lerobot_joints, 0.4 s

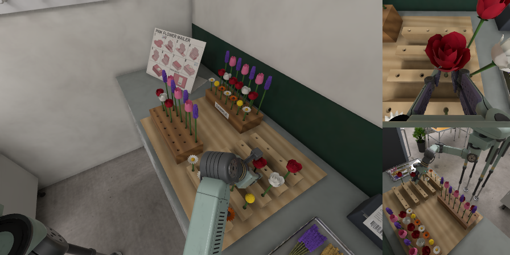R joints 60 89 -68 105 -112 82 42, 851 -76 105, 64 1 -76, 1 -100 0, 24. Torso joints 591. Base. Camera 549 -226 645, 31 60 -74, 88 -47 -2
{"j1.pos": 59.5, "j2.pos": 89.4, "j3.pos": -68.0, "j4.pos": 104.9, "j5.pos": -112.5, "j6.pos": 82.0, "j7.pos": 42.3, "grip.pos": 20, "t1.pos": 591.3, "forward.pos": 0.0, "left.pos": 0.0, "turn_left.pos": 0.0}

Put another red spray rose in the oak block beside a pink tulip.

{"j1.pos": 59.5, "j2.pos": 89.4, "j3.pos": -68.0, "j4.pos": 104.8, "j5.pos": -112.5, "j6.pos": 82.0, "j7.pos": 42.3, "grip.pos": 5, "t1.pos": 591.3, "forward.pos": 0.0, "left.pos": -0.1, "turn_left.pos": 0.0}
